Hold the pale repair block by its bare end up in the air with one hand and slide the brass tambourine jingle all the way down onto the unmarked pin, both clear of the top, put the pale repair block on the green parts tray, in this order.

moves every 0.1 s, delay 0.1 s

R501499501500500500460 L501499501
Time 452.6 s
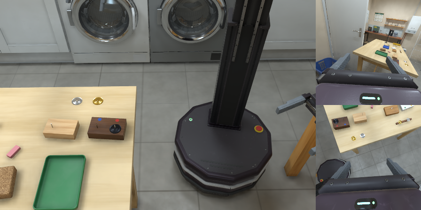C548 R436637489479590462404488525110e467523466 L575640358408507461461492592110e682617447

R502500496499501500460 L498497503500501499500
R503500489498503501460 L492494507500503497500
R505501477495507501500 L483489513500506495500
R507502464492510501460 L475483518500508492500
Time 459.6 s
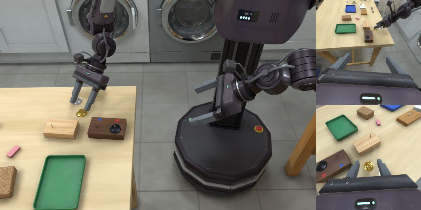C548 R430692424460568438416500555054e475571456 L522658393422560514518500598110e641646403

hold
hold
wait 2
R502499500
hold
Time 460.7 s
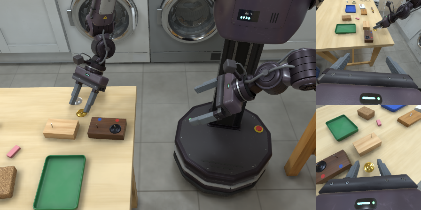C548 R430694423460568438416500554054e474572456 L523657393422560514518500598110e641646403

R501515500
R502511500
R502505500
hold
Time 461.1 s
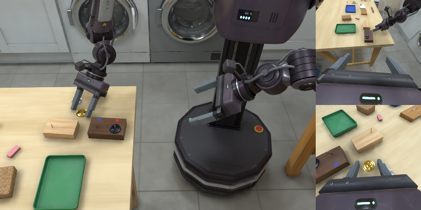C548 R430699423460567438416500554054e470577456 L522657393422560514518500598110e641646403

hold
hold
R501501501500499499479
hold
R501501501501500500500
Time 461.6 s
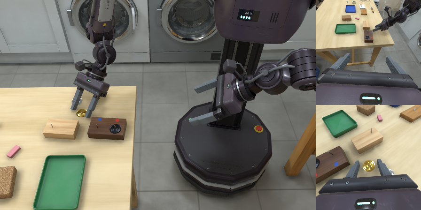C548 R430699423460567437416500554054e470577457 L523658393422560514518500598110e641646403

hold
hold
R501501500
R501501500500500500495
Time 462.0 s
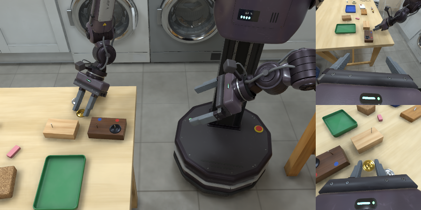C548 R430699423460567438416500554037e470577456 L523657393422560514518500598110e641646403

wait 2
R500493500500502500500
R499485499500505499500
R499476496500508500500
R498472495500512500500
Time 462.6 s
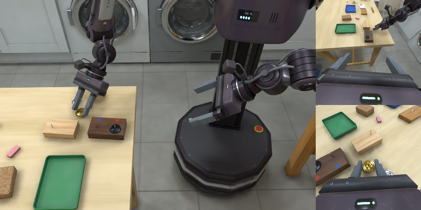C548 R430697422459568439417501556037e472574456 L522658393422560514518500598110e641646403

R496477494501515500500
R495485493501516500500e517484501
R494490492500517500500e514491496
R493492493500518500500e528498473
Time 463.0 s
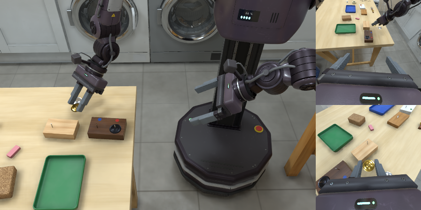C548 R428687419447568449431500572037e482564457 L523657393422560514518500598110e641646403

R494493493501518501500e552508446
R497494492501518501500e562517442
R498494491500518500500e554520456
R497494493500518500500e542519470
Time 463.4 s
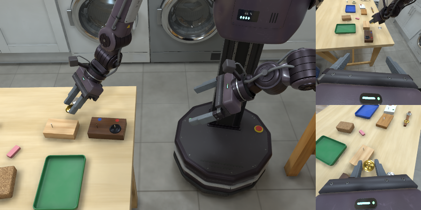C548 R425684415435568465452500588037e501566440 L522658393422560514518500598110e641646403

R495495493500517500500e532517478
R495496492500517500500e524517483
R496498492500518500500e518518486
R497501491500517500500e513519487
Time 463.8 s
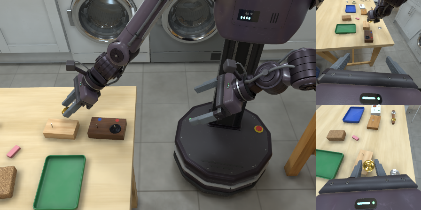C548 R423683412429568484477500597037e516573430 L522657393422560514518500598110e641646403

R497503491500516500500e509519488
R497503492500515500500e507521488
R498503494500511501500e505518491
R499502496500507501500e503513494
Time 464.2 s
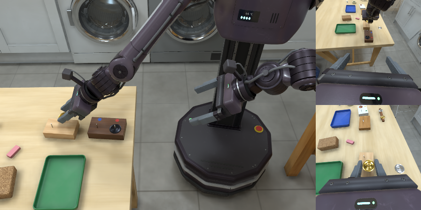C548 R421684407427568502502500600037e521581425 L522657393422560514518500598110e641646403

Re501509496
hold
hold
R498504501
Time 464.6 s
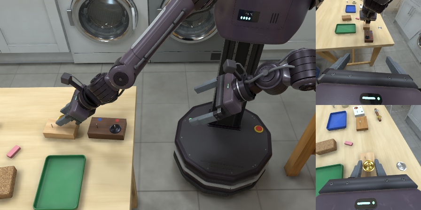C548 R421685406427568507509500600037e522584423 L522657393422560514518500598110e641646403

R495509501e496515494
R493513502e499521492
R493514502499500500500e500523492
R496510501e500518494
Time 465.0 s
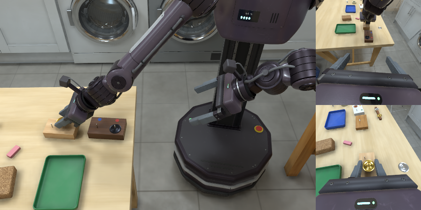C548 R419689406427568507508499600037e522588421 L522658393422560514518500598110e641646403

R499505501500500500540e501512496
R501501501500500500540e501507498
R502500501500500500540
R501500501500500500540
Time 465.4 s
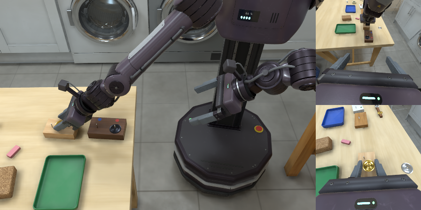C548 R417692406427568506509500600037e522593420 L522658393422560514518500598110e641646403

R501500500500500500532 L501499501
hold
hold
hold
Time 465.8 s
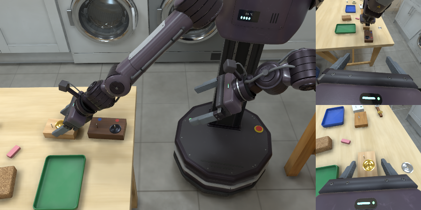C548 R417693406427568506509500600077e523594419 L523658393422560514518500598110e641646403

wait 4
R501498501
hold
hold
hold
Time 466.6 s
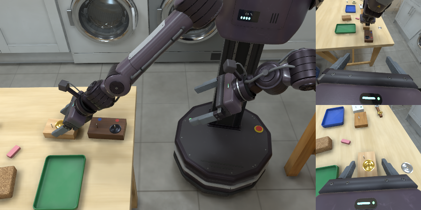C548 R417692406427568506509500600080e523593420 L523658393422560514518500598110e641646403

R503499499
R507501497500500499500
R512505495499500496500
R516508495499500494500
R514508498499500494500
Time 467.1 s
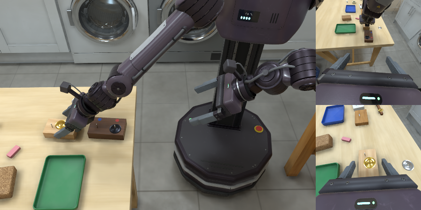C548 R420694405429570506509500600080e523593420 L523658393422560514518500598110e641646403

R510507500499500495500e499501500
R506504501e500503499
R503500501500500499500e500503499
hold
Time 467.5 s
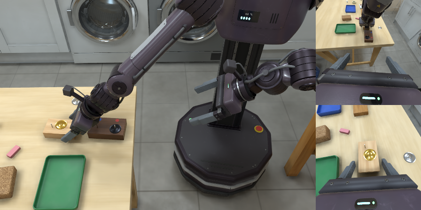C548 R424697404434575505509501600080e523592420 L523657393422560514518500598110e641646403

R501499500500500500466
hold
hold
hold
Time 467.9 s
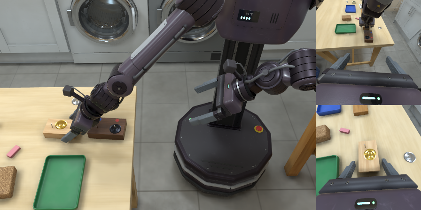C548 R424697404434575506509500600080e523592420 L523658393422560514518500598110e641646403

hold
hold
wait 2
R502493501
R503485502
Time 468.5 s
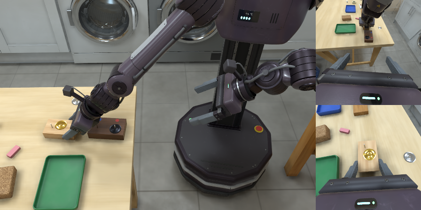C548 R424697404434575506509500600059e523592420 L523658393422560514518500598110e641646403

R504474503500499500500
R506467504500498500500
R508466503500496500500
R509469504500493500500
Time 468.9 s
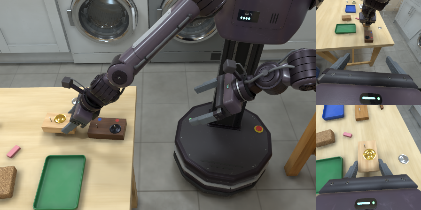C548 R426687405434575504507500600059e527586422 L522658393422560514518500598110e641646403

R511478503500489500500
R511487503500486501500e510489507
R511493503500483501500e501486508
R512496503500482500500e498486508
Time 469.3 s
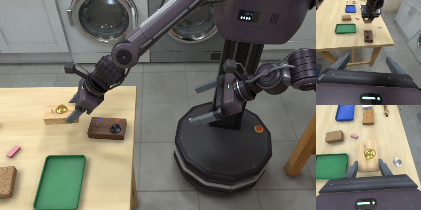C548 R430678406434575494491500600059e534578426 L523658393422560514518500598110e641646403

R513497503500482500500e499490506
R513497503500482500500
R513497503500482500500
R514497503500482500500
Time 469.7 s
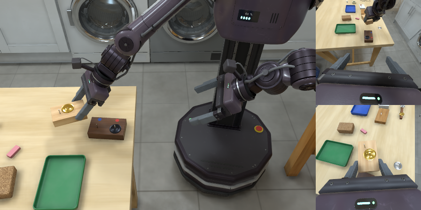C548 R435677407439575476464500593059e534573430 L523657393422560514518500598110e641646403

R514497503500482500500
R514497503500482500500
R513497504499482500500
R513498504499481500500
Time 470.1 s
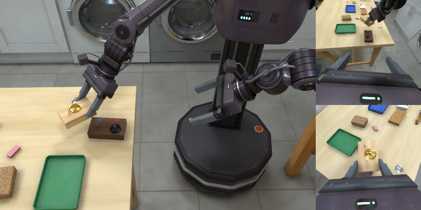C548 R441676408448575460440500580059e532570431 L523658393422560514518500598110e641646403

R514498504500481500500
R514497504500482500500
R515497504500482500500
R515497504500481500500
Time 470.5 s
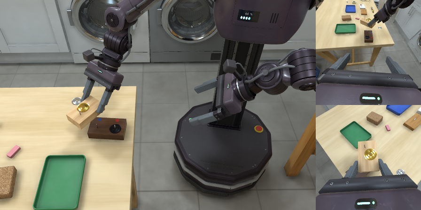C548 R447675409461575447420500560059e525568432 L523658393422560514518500598110e641646403

R515497505500481500500
R515497505500482500500
R515497505500482500500
R515497505500481500500 L500499501500500500460
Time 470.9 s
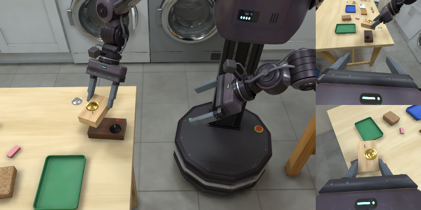C548 R453675411477575438406500535059e515567434 L522658393422560514518500598110e641646403

R515497505499481500500 L494498504500501500460
R515498506499482500500e478498509 L486498508500501500460
R515498506500482500500e478493514 L475496514
R515497506500481500500e479491517 L464494519499500500460
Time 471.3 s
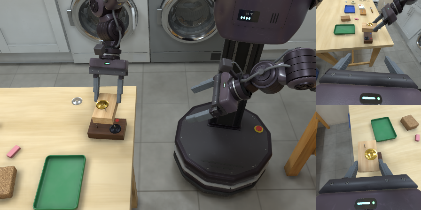C548 R459674413495575434400500507059e506567437 L519657395422561515519500598094e638645403

R515497507500482500500e482492517 L458494522499500500472
R515497507500482500500e484493517 L456494523
R515496506500482500500e484491520 L456494522
R515497506500482500500e485492521 L457495521
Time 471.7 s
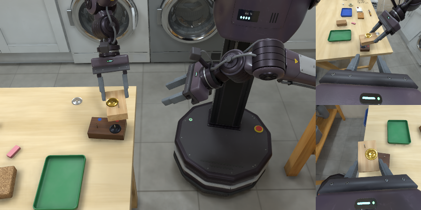C548 R465673416514575436402500479059e497562445 L501655404422561515519500598052e622642403

R514497506500484500500e489497512 L460499519
R512497506500487500500e494501503 L463504515
R509498504500490500500 L468508510
R506499503500494500500 L474510507
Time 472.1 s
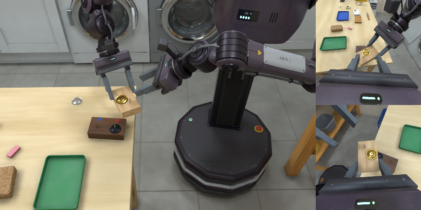C548 R471672418529575441410500456059e493560450 L482655411422561515519500598052e606637406

R504498502500497500500 L483508505
L490505503
R501498501499500500500 L496502501
L500500501
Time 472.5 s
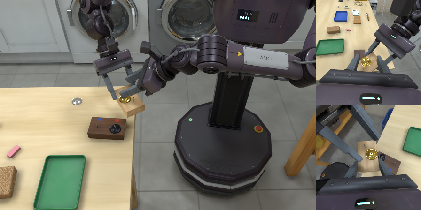C548 R472672418533576443413500450059e493560450 L473659413422561515519500598052e599636410

hold
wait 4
L502499501
hold
hold
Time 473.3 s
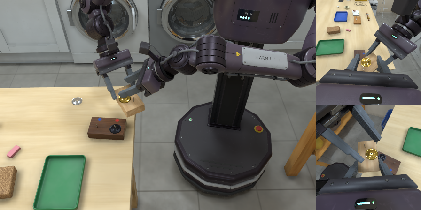C548 R472672418533575443413500451059e493560450 L472660413422561515519500598052e599636410

hold
L501505500500500500496
L499512499
L498517498
L498518498
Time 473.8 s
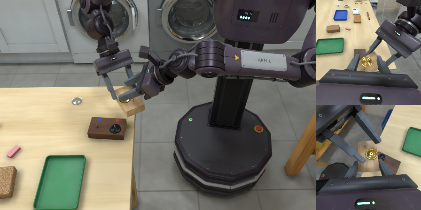C548 R472672418533575443413500451059e493560450 L472663413422561515519500598052e599637410

L499513499
L500505501
L502502501
hold
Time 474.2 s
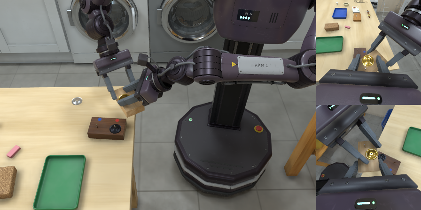C548 R472673418533575443413500451059e493560450 L471668412422560515519500598048e598639411

hold
L501501501500500499485
hold
hold
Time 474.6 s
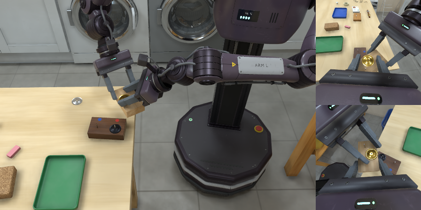C548 R472673418533575443413500451059e493561450 L471668412422561515519500598048e598639411

hold
hold
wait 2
L502501500500500500495
hold
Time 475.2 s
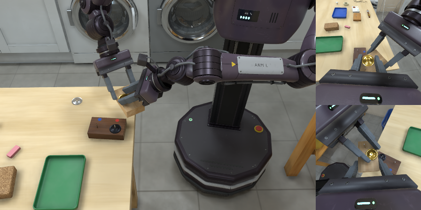C548 R472673418533575443413500451059e493560450 L471668412422561515519500598037e598639411

hold
L502494501
L503486501
L505482500
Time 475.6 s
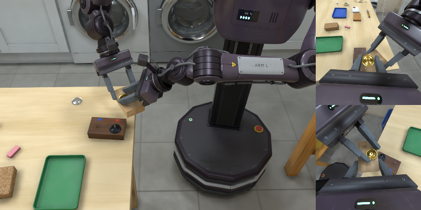C548 R472672418533575443413500451059e493560450 L471667412422561516519500598037e598639411

L509484497
L516491495
L519498494
L515503495e509508498
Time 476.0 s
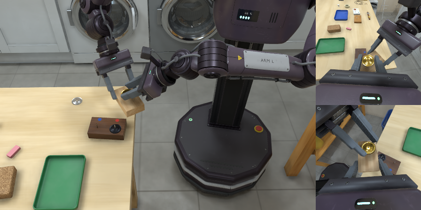C548 R472672418533575443413500451059e493560450 L475662411422561515519500598037e601637409

L507504498
L502502501
hold
hold
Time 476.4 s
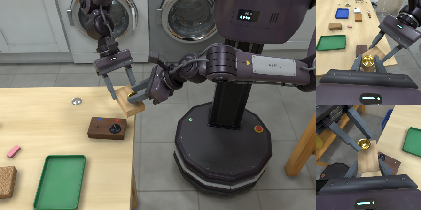C548 R472672418533575443413500451059e493560450 L478663409422561515519500598037e604639408

L502499501
hold
hold
L500500501
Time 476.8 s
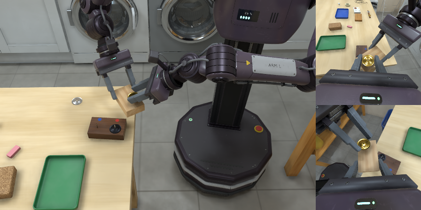C548 R472672418533575443413500451059e493560450 L478663409422561515519500598037e604639408

L500501501
L501502501
L502503501
L502503501
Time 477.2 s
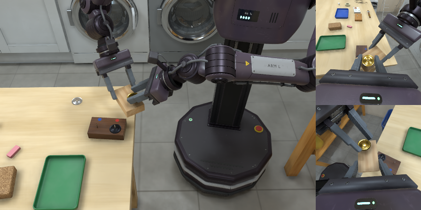C548 R472672418533575443413500451059e493560450 L478664409422561515519500598037e604640408

L502502501
hold
hold
hold
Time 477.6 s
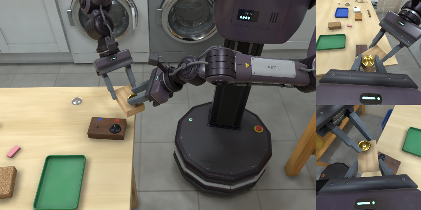C548 R472672418533575443413500451059e493560450 L478665409422561515519500598037e604640408

L501502501
L502505501
L502506501
L502505501500500500513
hold
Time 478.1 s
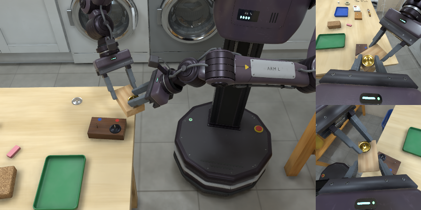C548 R472672418533575443413500450059e493560450 L478667409422561515519500598037e605641409

hold
hold
hold
hold
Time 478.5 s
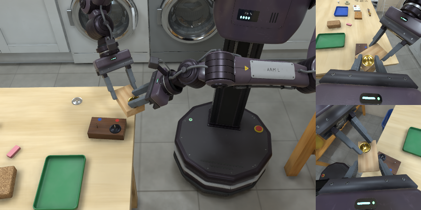C548 R472672418533575443413500451059e493560450 L478668410422561516519499598042e605642409

hold
hold
L503493500
R500499501 L507486500
R498499498500501500500 L515478499
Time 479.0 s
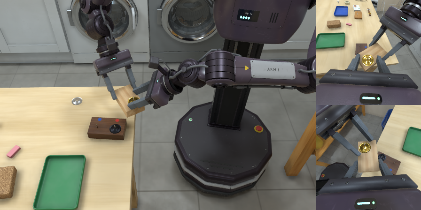C548 R472672418533575443413500451059e493560450 L479667409422561516519499598050e605641408

R495500493500503500500 L523474497
R488502484500505500500 L533476494
R481503474500508500500 L541480492
R473505466499510500500 L544484492500500500500e531505492
